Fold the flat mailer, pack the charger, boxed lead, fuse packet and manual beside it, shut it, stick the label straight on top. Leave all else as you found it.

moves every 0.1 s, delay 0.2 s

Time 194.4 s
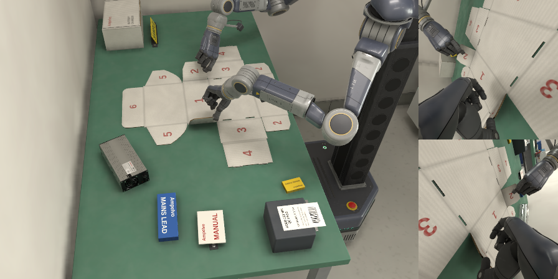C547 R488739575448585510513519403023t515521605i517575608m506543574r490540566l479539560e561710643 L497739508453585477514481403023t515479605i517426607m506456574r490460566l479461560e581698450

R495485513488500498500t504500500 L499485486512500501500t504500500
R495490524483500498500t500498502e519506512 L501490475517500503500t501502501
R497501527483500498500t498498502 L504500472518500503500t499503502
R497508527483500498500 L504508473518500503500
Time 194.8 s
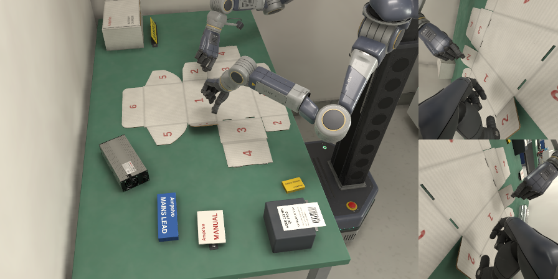C547 R486735575449586503513512402022t519522605i517575608m506543574r490540566l479539560e564710645 L495735508452586483513488402022t518478605i517426607m506456574r490460566l479461560e586700449

R497512524482500498500 L504513476517500502500
R498518517483500498500t499499500 L503518483517500502500
R499522510484500498500 L502521490517500503500e514518514
R500519502485500498500 L501519498515500503500e508515514
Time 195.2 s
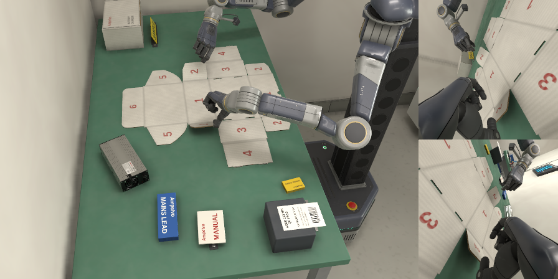C547 R485739585452585480513484402024t517520607i517575608m506543574r490540566l479539560e574716645 L497739497449586506513515402024t517481606i517426607m506456574r490460566l479461560e598710452

R502513493487500498500 L499513507512500502500
R504503481491500499500 L498502520508500501500
R505493472495500500500 L497492528505500500500
R505486469498500500500 L497487531
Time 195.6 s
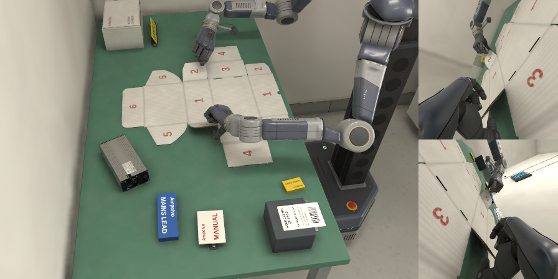C547 R485746584455581462512463408025t517519606i517575608m506543574r490540566l479539560e576721640 L497746499446581524513536408025t517481606i517426607m506456574r490460566l479461560e600716458

R506486468e494499498 L497486532
R506491468 L497491533e490498502
R505498468 L497498533500500501500e490500504
R505509470 L497509530e492503509
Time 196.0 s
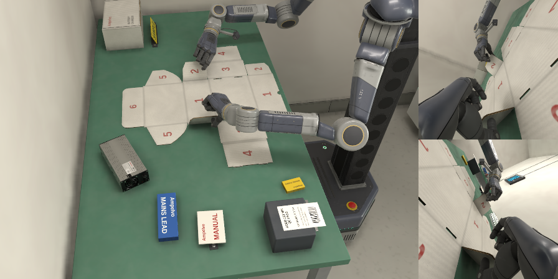C547 R487741570455580460512461409025t516519606i517575608m506543574r490540566l479539560e575721638 L495741513446580527513539409025t517481607i517426607m506456574r490460566l479461560e597716459

R505518475 L498518525t499500500e494506512
R504522484 L499522516e497506511
R502521492 L500521508
R501512497 L501513502t501500500
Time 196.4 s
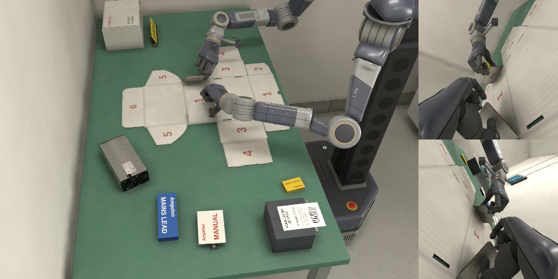C547 R489746558455580460512461409025t516519606i517575608m506543574r490540566l479539560e575723633 L493746525446580527512539409024t516481606i517426607m506456574r490460566l479461560e594718463

R501501501 L501501500
R500480504502500500500 L501479497498500500500
R499460507504500501500 L502460493496500499500t502501500
R500452510506500501500 L503452491494500499500e489477476
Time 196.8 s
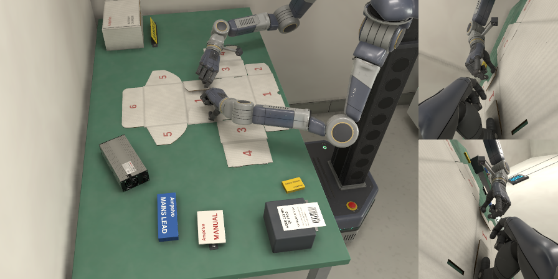C547 R489750557455580460512461409024t516520606i517575608m506543574r490540566l479539560e574723633 L493749526446580526512539409024t516480606i517426607m506456574r490460566l479461560e594718463

R503455513508500500500 L506455488492500498500e488473474
R511466519508499496500 L515467485493501494500t499500500e495477477
R520479525507498492500 L526479482495502490500e503483481
R528489529507497489500 L535489479497503488500e511487483
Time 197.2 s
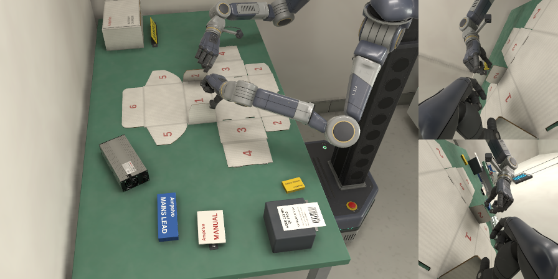C547 R489730562455584468513471405025t516519606i517575608m506543574r490540566l479539560e569716641 L495730521449584518513529405025t517481606i517426607m506456574r490460566l479461560e590708453

R533496531506496487500 L540496478498504486500
R535502530506496487500e512495515 L542501480498504486500
R536507528506497488500e515498513 L542506484498503487500
R538512524504497488500e521504508 L542512488499502488500
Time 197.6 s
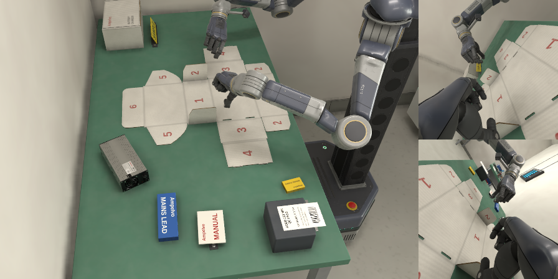C547 R502727576471593476513478403025t516519606i517575608m506543574r490540566l479539560e573713648 L511727511466593516514522403025t516481606i517426607m506456574r490460566l479461560e598703446

R539517519503498489500e525509503 L543517492499502488500
R540520517504498490500e528511500 L543519494499503489500
R540521517504498490500e530511497 L543520494499502490500
R540521516503498490500e531510495 L543521495499502490500
